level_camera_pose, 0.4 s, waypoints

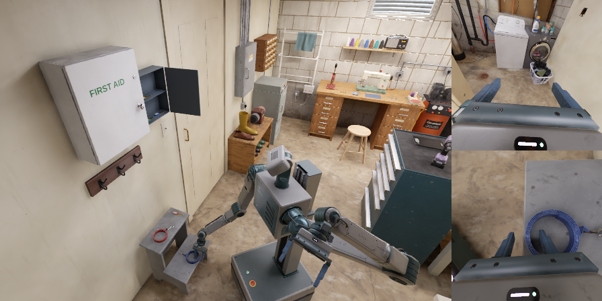R -215 1783 1105, -16 87 -47, -95 0 32, 52. L 234 743 420, -60 38 -70, -79 -11 61, 110. Camera 2051, 0 56 83, 100 0 0
R446946526484587453405500532052 L559686355440538430421489561110

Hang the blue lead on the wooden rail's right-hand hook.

R446946526484587453405500532016
